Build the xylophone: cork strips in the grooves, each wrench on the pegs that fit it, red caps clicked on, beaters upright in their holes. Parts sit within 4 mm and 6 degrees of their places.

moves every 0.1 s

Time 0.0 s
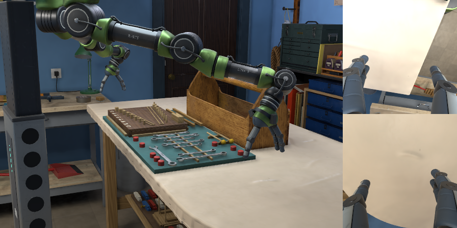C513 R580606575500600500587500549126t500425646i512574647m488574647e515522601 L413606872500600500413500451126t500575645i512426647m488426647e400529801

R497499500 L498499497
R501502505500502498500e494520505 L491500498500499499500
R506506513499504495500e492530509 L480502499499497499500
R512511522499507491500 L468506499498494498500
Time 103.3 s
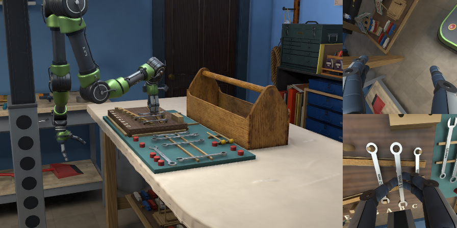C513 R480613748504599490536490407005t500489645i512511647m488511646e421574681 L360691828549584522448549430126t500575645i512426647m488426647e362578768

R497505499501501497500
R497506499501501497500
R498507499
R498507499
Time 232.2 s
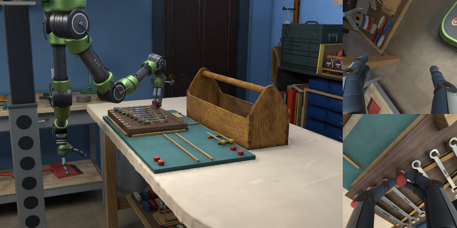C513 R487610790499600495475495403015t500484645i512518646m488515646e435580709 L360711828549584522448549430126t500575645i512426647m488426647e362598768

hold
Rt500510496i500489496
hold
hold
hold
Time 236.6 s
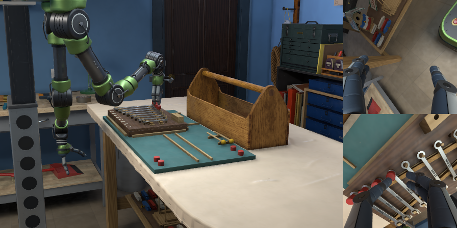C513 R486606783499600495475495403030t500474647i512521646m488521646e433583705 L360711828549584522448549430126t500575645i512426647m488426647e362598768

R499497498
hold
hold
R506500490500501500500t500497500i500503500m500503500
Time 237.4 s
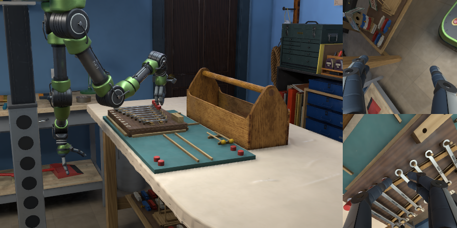C513 R491606775499600495474495404032t500475645i512524646m488524647e435584701 L360711828549584522448549430126t500575645i512426647m488426647e362598768

R541503440500503500500
R542504438500503500500
R543504437500503500500
R543505437500503500500
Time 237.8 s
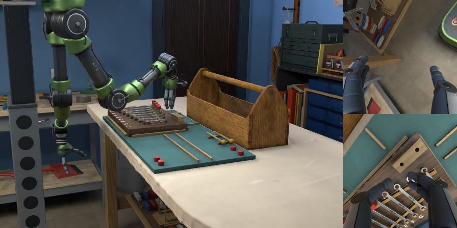C513 R505607757498600495470495405032t500475645i512524646m488524647e438586693 L360711828549584522448549430126t500575645i512426647m488426647e362598768

R543505437500503500500
R543505437500503500500
R542505437499503500500
R542505437499504500500
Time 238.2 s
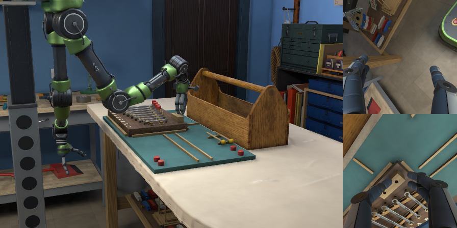C513 R518609737498600496467495406032t500475645i512524646m488524647e443586686 L360711828549584522448549430126t500575645i512426647m488426647e362598768

R543506437
R543506437500503499500
R543506437500503499500
R542506437500503499500
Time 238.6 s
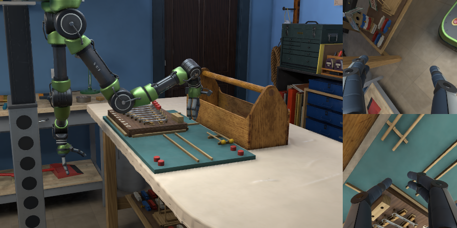C513 R530611720498600495464495407032t500475645i512524646m488524647e449584679 L360711828549584522448549430126t500575645i512426647m488426647e362598768

R542507437500504500500
R542507438
R542508438500503500500
R543508438500503499500
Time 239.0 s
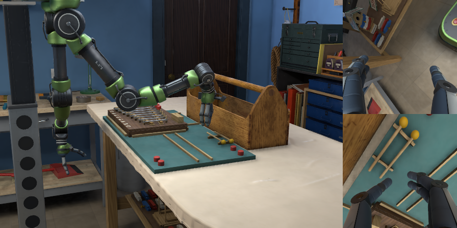C513 R546614698497600496461495408032t500475645i512524646m488524647e458579672 L360711828549584522448549430126t500575645i512426647m488426647e362598768

R543509438499504499500
R542510439
R540511441499503499500
R535511448500503499500
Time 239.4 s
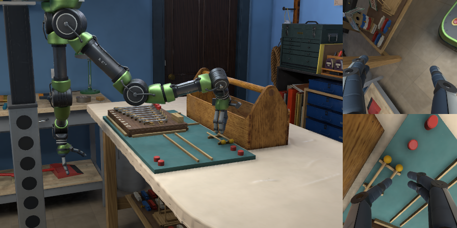C513 R560617679497600495458495410032t500475645i512524646m488524647e468571665 L360711828549584522448549430126t500575645i512426647m488426647e362598768

R528511457
R519510469
R512508479
R507506488
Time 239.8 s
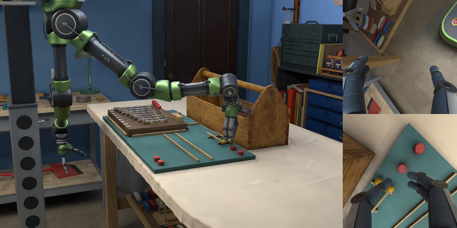C513 R568621667497600496456495410032t500475645i512524646m488524647e475564659 L360711828549584522448549430126t500575645i512426647m488426647e362598768

R504505494
R501503498500501500500
hold
hold
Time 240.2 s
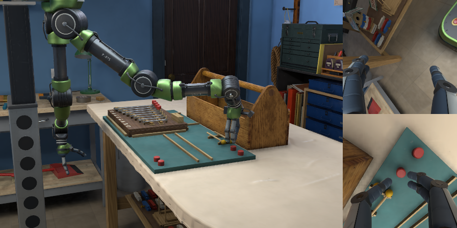C513 R569622666497600496455495411032t500475645i512524646m488524647e476562659 L360711828549584522448549430126t500575645i512426647m488426647e362598768

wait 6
R498499501
hold
hold
hold
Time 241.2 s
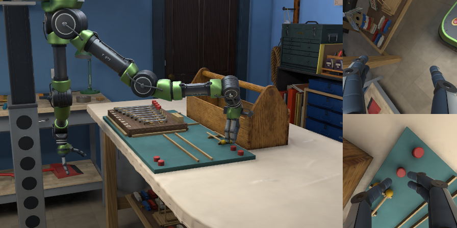C513 R569622666497600496455495411032t500475645i512524646m488524647e476562659 L360711828549584522448549430126t500575645i512426647m488426647e362598768

R501508499
R502516497
R502520497
R501518497t500504500i500496500m500496500
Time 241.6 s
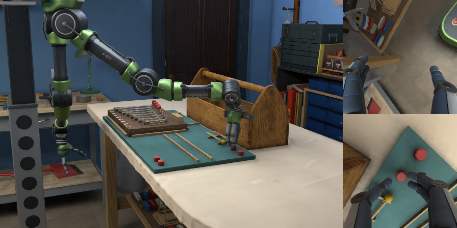C513 R570627665497600496455495411032t500475645i512524646m488524647e477561658 L360711828549584522448549430126t500575645i512426647m488426647e362598768

R500513499m500495500
R499509499t500504500i500496500m500495500
Rt500504500i500496500m500495500
Rt500504500i500496500m500495500
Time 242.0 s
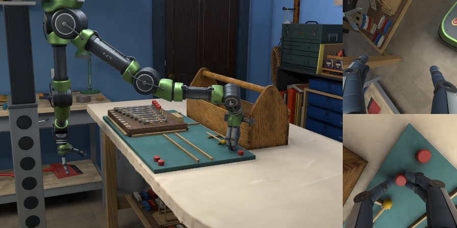C513 R570630665497600496455495411022t500480645i512519646m488518647e478560658 L360711828549584522448549430126t500575645i512426647m488426647e362598768

R499500500t500504500i500496500m500495500
R499498501t500504500i500496500m500495500
R496490504t500501500i500501500m500499500
R492480510500499500500t500505498i500497499m500496498
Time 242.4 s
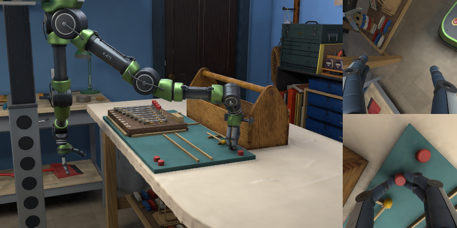C513 R570630665497600496455495411018t500481646i512517647m488516647e478560658 L360711828549584522448549430126t500575645i512426647m488426647e362598768

R482473523t500510496i500493497m500493497
R472470537500498500500t500513495i500490497m500490496
R464472548500497500500i500490497
R459475555500497500500t500511496
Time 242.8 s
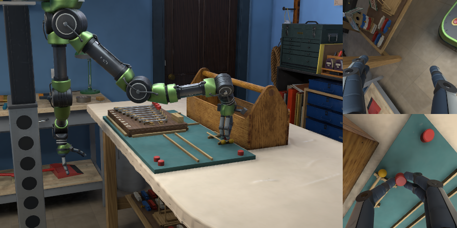C513 R563621674498600496457495410015t500484645i512517646m488515646e470569663 L360711828549584522448549430126t500575645i512426647m488426647e362598768

R457479558500497500500m500490497
R457482559500497500500
R456485559500497501500
R456486559500497501500
